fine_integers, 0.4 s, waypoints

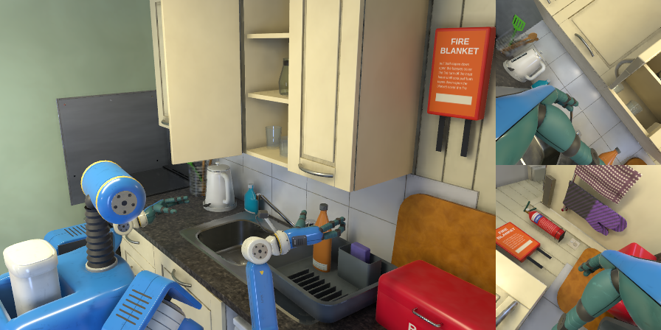R 597 -272 1268, 95 26 17, 26 -97 0, 96, tips 15 -12 123, 21 106 124, 4 106 125. L 495 331 1158, 56 -81 17, -82 -57 -5, 96, tips 15 12 123, 21 -106 124, 4 -106 125. Base. Camera -309 -991 1766, 63 72 -28, 75 -66 -2
59685,-27180,126758,-18879,-2528,-22420,9600,1501,-1203,12307,2122,10561,12426,403,10630,12533,49499,33097,115787,14623,-8146,17817,9600,1512,1193,12311,2123,-10563,12425,407,-10617,12530,0,0,0

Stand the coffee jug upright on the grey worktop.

59515,-27403,126785,-18851,-2563,-22425,9600,1500,-1198,12309,2123,10560,12426,403,10630,12534,49356,32819,115928,14620,-8130,17832,9600,1511,1193,12311,2122,-10561,12426,407,-10614,12531,2773,-7886,-1311
